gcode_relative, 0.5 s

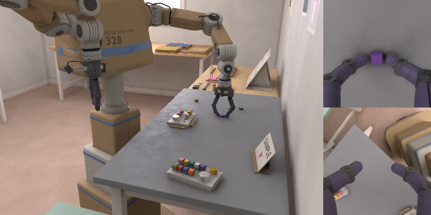R 283 -319 1062, 0 0 -100, -88 47 0, 42, tips 0 -30 146, 0 29 146. L 410 335 856, 0 0 -100, 98 20 0, 26, tips 0 21 146, 0 -21 147. Base. Camera 1040 -880 1378, -60 72 -34, 77 64 -1

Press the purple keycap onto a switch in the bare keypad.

T1 G91 G1 X0.0 Y0.0 Z0.0 A0.0 B0.0 C0.0 S41.6
T2 G91 G1 X-0.3 Y0.7 Z0.9 A0.0 B0.3 C0.5 S0.0
T2 M100 (thumb) 0.0 -8.9 0.0
T2 M100 (index) 0.0 8.2 -0.3
